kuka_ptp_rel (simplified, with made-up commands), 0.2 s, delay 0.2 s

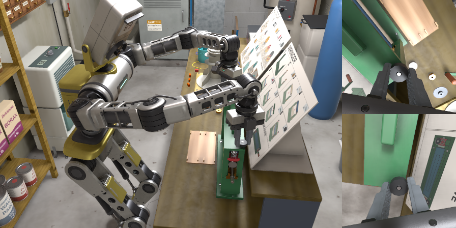R joints 107 19 -98 48 102 -99 92, 585 -189 257, 1 -2 -100, 89 45 0, 28. L joints 103 26 -84 75 -82 103 -84, 509 126 257, 0 0 -100, -70 72 -1, 27. Torso joints 358. Base. Camera 551 -1046 949, -19 80 -57, 98 21 -3

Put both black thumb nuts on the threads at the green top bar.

R: PTP_REL {A1 1.20, A2 -0.65, A3 -3.35, A4 -1.07, A5 3.14, A6 0.72, A7 22.91}
R: GRIP(23.8)
L: PTP_REL {A1 -0.63, A2 -0.08, A3 1.13, A4 0.04, A5 -0.82, A6 0.69, A7 -25.53}
L: GRIP(23.7)
